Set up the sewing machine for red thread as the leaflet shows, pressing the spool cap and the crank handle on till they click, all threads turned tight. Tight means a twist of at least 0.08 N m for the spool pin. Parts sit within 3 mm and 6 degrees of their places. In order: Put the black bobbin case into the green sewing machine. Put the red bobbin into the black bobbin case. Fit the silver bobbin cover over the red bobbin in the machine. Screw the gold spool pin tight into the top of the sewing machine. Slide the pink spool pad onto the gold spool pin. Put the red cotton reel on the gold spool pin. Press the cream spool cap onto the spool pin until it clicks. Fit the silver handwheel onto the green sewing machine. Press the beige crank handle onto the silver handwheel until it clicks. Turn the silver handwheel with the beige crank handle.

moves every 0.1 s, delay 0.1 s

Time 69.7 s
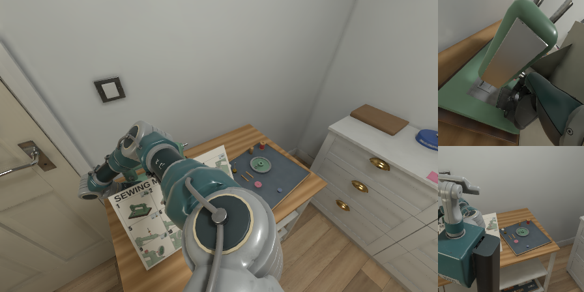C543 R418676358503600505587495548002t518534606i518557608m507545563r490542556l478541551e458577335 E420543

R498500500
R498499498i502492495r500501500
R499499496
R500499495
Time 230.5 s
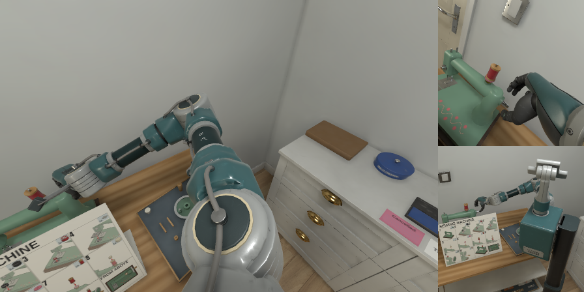C543 R380630337461592506423465553044t515517625i524576625m506576625r490540566l478539559e488567351 E420543

R537519505503481501500
R536520505504481499500
R535521506504482497500
R534521506504482495500
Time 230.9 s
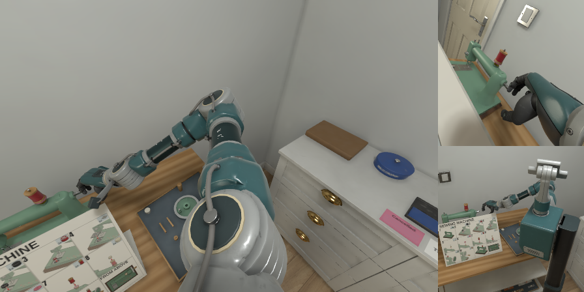C543 R395639339460592501412462528044t515517625i524576625m506576625r490540566l478539559e504565354 E420543

R532521507504483494500
R530520507504483493500
R528519507504483492500
R525518506504484492500
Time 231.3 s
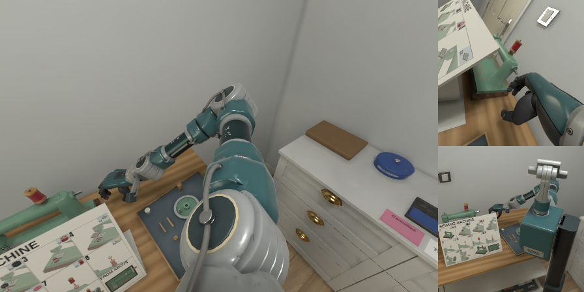C543 R409648342469595498405469502044t515517625i524576625m506576625r490540566l478539559e512562354 E420543

R518513504503488493500
R512508502502492495500
R508505502502494495500
R509505501502494495500
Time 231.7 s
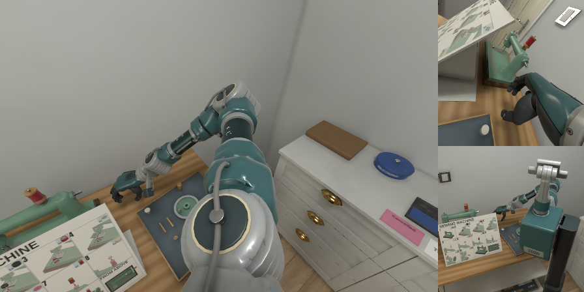C543 R416654344478597497404477485044t515517625i524576625m506576625r490540566l478539559e513561354 E420543

R509506501502492494500
R513510502502488492500
R514513503503486490500
R515517503504485490500
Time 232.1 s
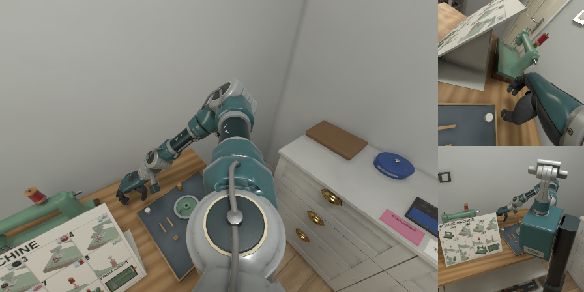C543 R420658346486599497405486473044t515517625i524576625m506576625r490540566l478539559e511560354 E420543

R511520502503486491500
R508526500502491494500
R504526499501495497500
R502519498
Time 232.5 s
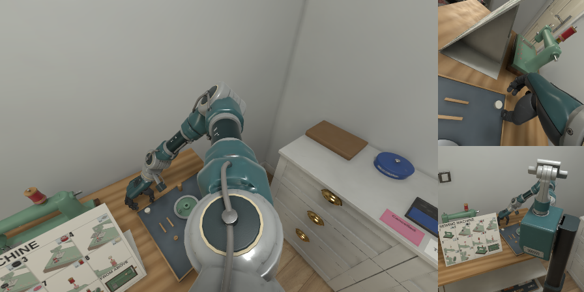C543 R425667347498600500410499456044t515517625i524576625m506576625r490540566l478539559e504561354 E420543

R501510498
R501503499
hold
hold
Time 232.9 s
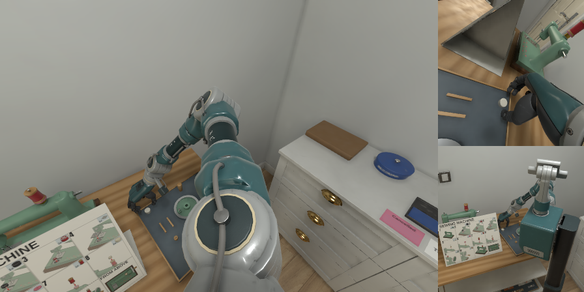C543 R426673347500600500411500454044t515517625i524576625m506576625r490540566l478539559e501564354 E420543

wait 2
R499504498t500502500i500499500m500499500
R499511498500501499500t500507499i500497500m500497499r500501499l501500499
R499516498t500503500i500498500m500498500r500501500l501500500
R500517499t500506499i500497499m500497499
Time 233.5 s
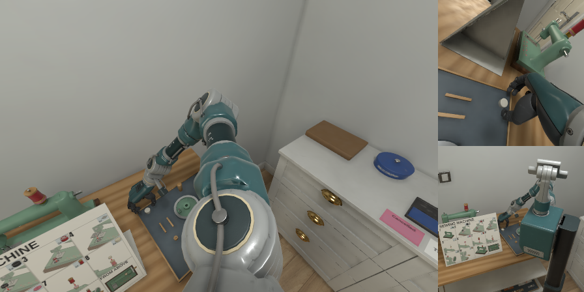C543 R425675347500600500411500454042t515518625i524575625m506575625r490540566l478539559e499566353 E420543

R501513499t500499500i500499500m501499500
R501507499
hold
hold
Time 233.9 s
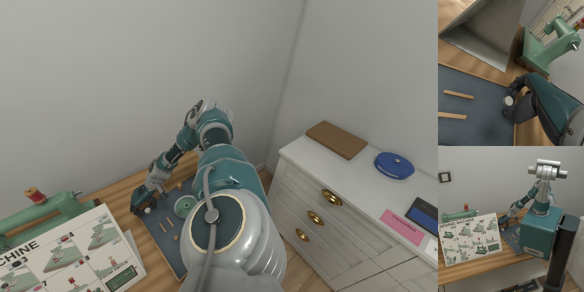C543 R426681347501600500411501455035t515523624i524573625m506572625r490541566l479539559e497570352 E420543

hold
R501500499
hold
R501500498
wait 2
Rt500502500i500498500m500498500
Rt500504500i500495500m500496500
Rt500504500m500496500
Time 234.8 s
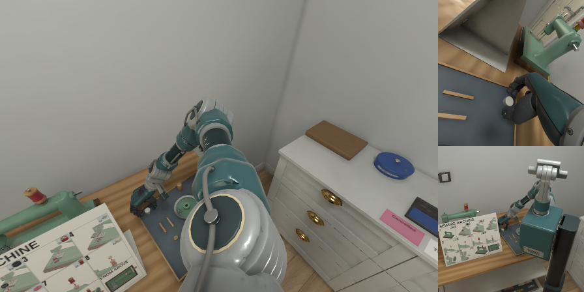C543 R425682347500600500411500455036t515521624i524572625m507572625r490541566l479539559e496570353 E420543

Rt500504500i500495500m500496500
Rt500504500i500495500m500496500
Ri500495500m500496500
Rt500504500i500494500m500496500
